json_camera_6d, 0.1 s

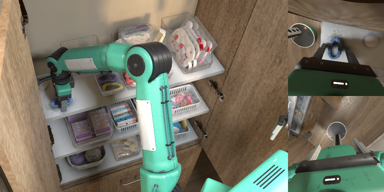R 424 132 1009, -8 62 78, 92 34 -17, 110. L -309 17 1330, -17 64 75, -38 -74 55, 69. Camera 1090, 9 -62 -78
{"right": {"position": [0.424, 0.132, 1.009], "rotation": [0.374, -0.706, 0.602, 0.924, 0.342, -0.172], "gripper": 0.110}, "left": {"position": [-0.309, 0.017, 1.330], "rotation": [-0.908, 0.192, -0.372, -0.382, -0.745, 0.547], "gripper": 0.069}}

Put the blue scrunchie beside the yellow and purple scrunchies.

{"right": {"position": [0.424, 0.132, 1.009], "rotation": [0.374, -0.707, 0.601, 0.924, 0.343, -0.171], "gripper": 0.110}, "left": {"position": [-0.304, 0.016, 1.330], "rotation": [-0.908, 0.192, -0.372, -0.382, -0.745, 0.547], "gripper": 0.030}}
